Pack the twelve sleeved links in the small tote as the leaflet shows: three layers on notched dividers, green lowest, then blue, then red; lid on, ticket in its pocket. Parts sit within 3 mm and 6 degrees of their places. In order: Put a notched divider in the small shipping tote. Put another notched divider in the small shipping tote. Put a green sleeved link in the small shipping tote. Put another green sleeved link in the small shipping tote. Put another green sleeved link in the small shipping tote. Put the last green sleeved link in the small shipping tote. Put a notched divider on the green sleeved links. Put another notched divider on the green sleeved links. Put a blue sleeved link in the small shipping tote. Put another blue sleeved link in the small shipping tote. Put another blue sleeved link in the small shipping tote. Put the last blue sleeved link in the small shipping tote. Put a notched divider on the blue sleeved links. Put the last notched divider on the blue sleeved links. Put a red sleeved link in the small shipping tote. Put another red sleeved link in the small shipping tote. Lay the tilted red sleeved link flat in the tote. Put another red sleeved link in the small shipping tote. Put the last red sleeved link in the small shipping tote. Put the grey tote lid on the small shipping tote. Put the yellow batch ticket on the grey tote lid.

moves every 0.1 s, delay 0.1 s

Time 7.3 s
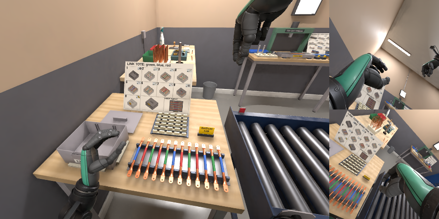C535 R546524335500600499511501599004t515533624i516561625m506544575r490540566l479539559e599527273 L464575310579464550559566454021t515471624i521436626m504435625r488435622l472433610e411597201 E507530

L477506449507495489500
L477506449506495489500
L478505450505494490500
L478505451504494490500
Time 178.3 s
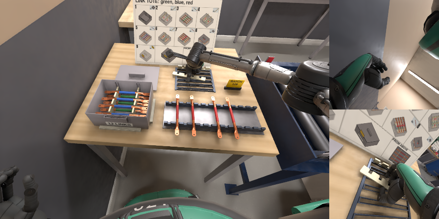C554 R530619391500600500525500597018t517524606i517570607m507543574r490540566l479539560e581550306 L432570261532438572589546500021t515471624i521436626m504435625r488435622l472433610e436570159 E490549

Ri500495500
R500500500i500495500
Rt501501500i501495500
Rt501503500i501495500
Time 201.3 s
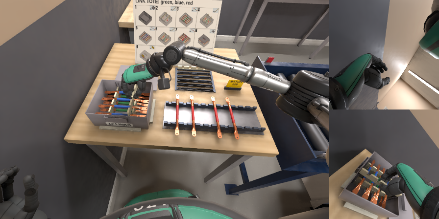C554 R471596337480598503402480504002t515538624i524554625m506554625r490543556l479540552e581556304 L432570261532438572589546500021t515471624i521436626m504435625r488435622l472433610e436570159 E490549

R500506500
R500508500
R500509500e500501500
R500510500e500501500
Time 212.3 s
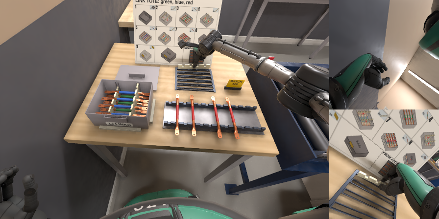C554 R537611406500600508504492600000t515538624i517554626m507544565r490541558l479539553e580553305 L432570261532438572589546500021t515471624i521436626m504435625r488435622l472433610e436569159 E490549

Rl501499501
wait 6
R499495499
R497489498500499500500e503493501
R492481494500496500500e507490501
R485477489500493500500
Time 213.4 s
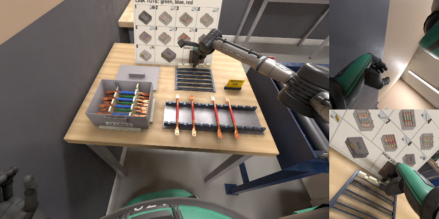C554 R536609406500600508503492600000t515538624i517554626m507544565r490541558l479539554e581551306 L432570261532438572589546500021t515471624i521436626m504435625r488435622l472433610e436569159 E490549

R475475481500488500500
R466475475500484499500
R462478471500481499500
R459482470500480500500
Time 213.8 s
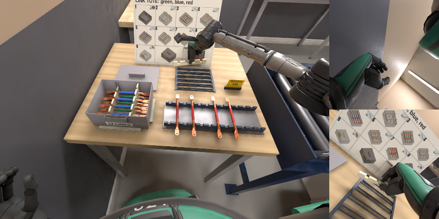C554 R528600399499600509489491599000t515538624i517554626m507544565r490541558l479539554e585549305 L432570261532438572589546500021t515471624i521436626m504435625r488435622l472433610e436569159 E490549

R459485470500480500500
R457487470500480500500e500495501
R457488469500480500500
R458488469500480500500
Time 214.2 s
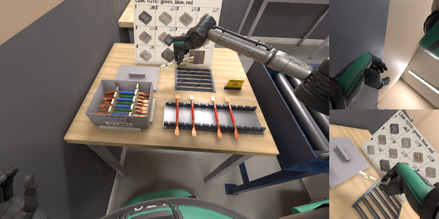C554 R511594387497600509462491592000t515538624i517554626m507544565r490541558l479539554e586548304 L432570261532438572589546500021t515471624i521436626m504435625r488435622l472433610e436569159 E490549

R458490469500480499500
R458490470501480499500
R457491470501481499500
R458492469500481500500e486497507
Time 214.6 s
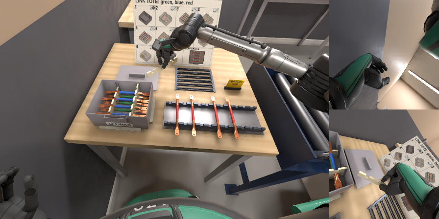C554 R493589373496599509436490576000t515538624i517554626m507544565r490541558l479539554e582547306 L432570261532438572589546500021t515471624i521436626m504435625r488435622l472433610e436570160 E490549

R458492469500481500500
R459492469500480499500
R458493469500480499500
R458494469501480499500
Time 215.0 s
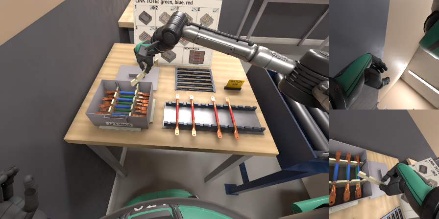C554 R478586362495600508420491559000t515538624i517554626m507544565r490541558l479539554e577546309 L432570261532438572589546500021t515471624i521436626m504435625r488435622l472433610e436570159 E490549

R458495469501481500500
R458497469500481500500e473498507
R461500472500482500500
R465503474500484500500
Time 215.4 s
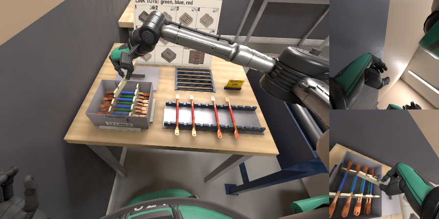C554 R461584349494599508407491535000t515538624i517554626m507544565r490541558l479539554e567546311 L432570261532438572589546500021t515471624i521436626m504435625r488435622l472433610e436570159 E490549

R472507479500487500500
R479510484500490500500
R488511491501494500500
R494509495500497500500
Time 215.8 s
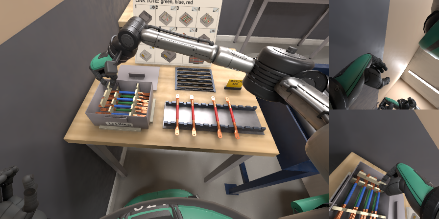C554 R449588339493600507402492518000t515538624i517554626m507544565r490541558l479539554e557549309 L430572260533438571589546499021t515471624i521436626m504435625r488435622l472433610e433571158 E490549

R498505499500499500500
hold
hold
hold
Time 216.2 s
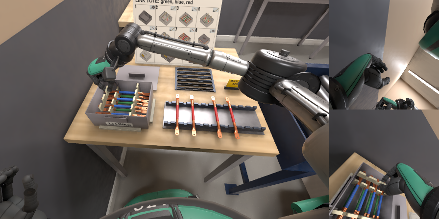C554 R447591337493599507401492515000t515538624i517554626m507544565r490541558l479539554e555550309 L430572260533438571589546499021t515471624i521436626m504435625r488435622l472433610e433571158 E490549

R501503500
R501506500501501500500
R501508500
R501506500500501500500
R500505499498501500500
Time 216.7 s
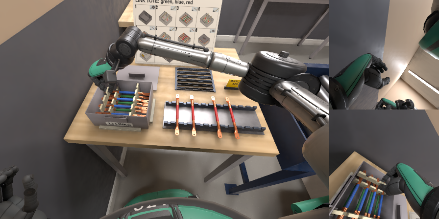C554 R447593337493599508402492516000t515538624i517554626m507544565r490541558l479539554e555551309 L430572260533438571589546499021t515471624i521436626m504435625r488435622l472433610e433571158 E490549

R500504499497501500500
R500504500496501501500
R500504501496500501500
R500504501497500500500
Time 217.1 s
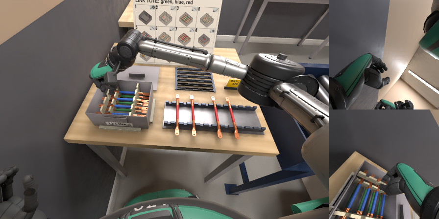C554 R447595337492600504402492517000t515538624i517554626m507544565r490541558l479539554e555553308 L430572260533438571589546499021t515471624i521436626m504435625r488435622l472433610e433571158 E490549

R500504500
R500505500
R500506500
R500508500
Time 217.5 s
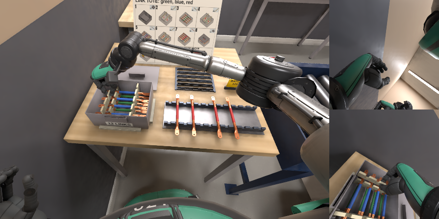C554 R447597337492600502402492517000t515538624i517554626m507544565r490541558l479539554e555554308 L430572260533438571589546499021t515471624i521436626m504435625r488435622l472433610e433571158 E490549

R500509500
R500510500
R500509500500499500500
R500507500
